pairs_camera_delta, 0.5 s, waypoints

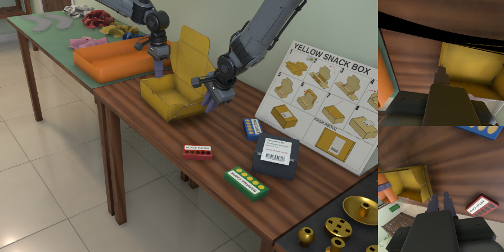R 62 -65 1177, -29 51 81, 45 82 -36, 16. L -120 -206 1452, -2 85 52, 50 46 -73, 0. Base. Camera 666, 4 -85 -52

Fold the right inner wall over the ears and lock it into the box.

R: position x=-24 y=-10 z=+43 rotation rx=+2.9 ry=+0.1 rz=+3.5 grip=+48 | L: position x=+0 y=+9 z=+7 rotation rx=+0.3 ry=+0.2 rz=-0.4 grip=+1 | base forward=+0 left=+0 turn_left=+0.0
